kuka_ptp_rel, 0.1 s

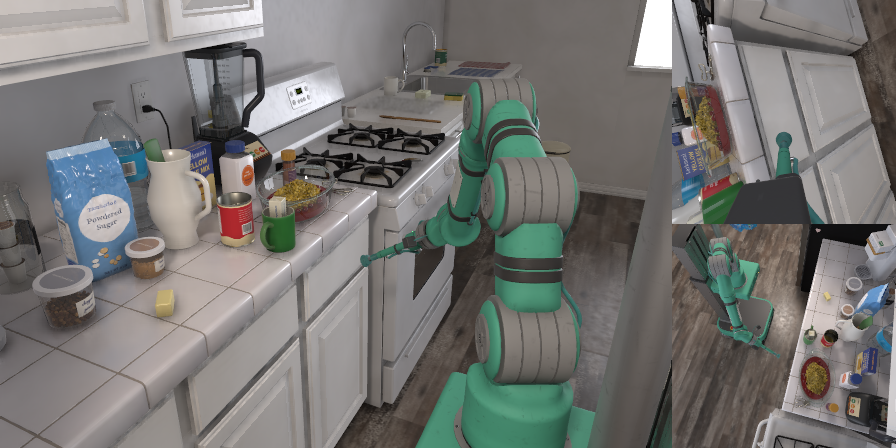R joints 64 20 37 92 88 49 -65, 524 -482 858, 81 -14 -57, -56 10 -82, 40. Torso joints 529. Camera 1 684 1553, 42 -81 -42, -89 -45 -2

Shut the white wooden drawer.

END
